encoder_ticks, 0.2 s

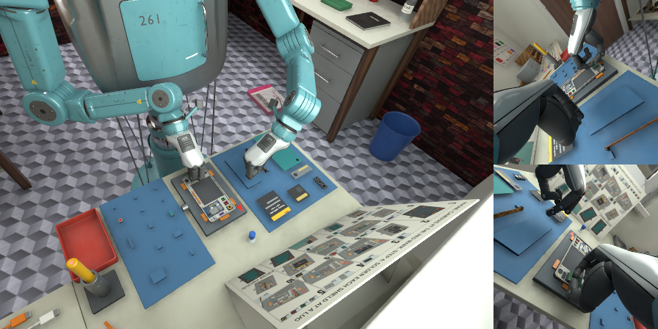R joints 5 15 -51 117 -24 -84 57, 341 -66 25, 0 0 -100, 100 -9 0, 0, tips 18 36 107, 19 53 108, 7 43 67. L joints 39 25 -49 89 66 -67 -47, 439 65 51, 0 0 -100, -9 100 0, 0, tips 21 -44 80, 17 -47 124, 6 -44 74. Torso joints 319. Base. Camera 761 -257 641, -47 42 -77, 58 81 9
2104,2214,1463,3376,1779,1093,2701,0,18,36,107,19,53,108,7,43,67,2488,2330,1492,3062,2793,1287,1518,0,21,-44,80,17,-47,124,6,-44,74,319,0,0,2048

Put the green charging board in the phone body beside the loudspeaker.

2110,2220,1457,3370,1783,1096,2711,0,18,39,105,19,51,107,7,43,66,2488,2330,1492,3063,2793,1287,1519,0,21,-44,80,17,-47,125,6,-44,74,319,0,0,2048
